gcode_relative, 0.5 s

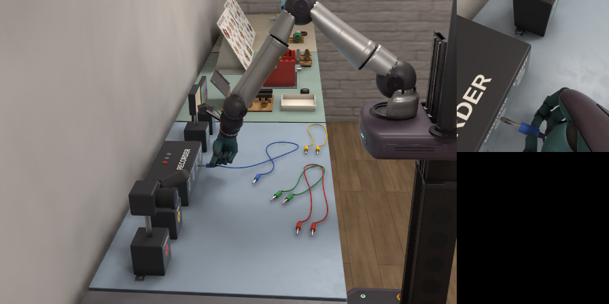R 622 21 41, 34 43 -84, 0 -89 -46, 2, tips 18 34 106, 18 58 108, 6 45 63, -10 43 56, -22 42 51. Base. Camera 358 1635 864, 12 -90 -42, -99 -11 -4

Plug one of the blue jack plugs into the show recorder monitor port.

G91 G1 X16.8 Y0.3 Z-0.7 A0.0 B0.0 C0.0 S0.0
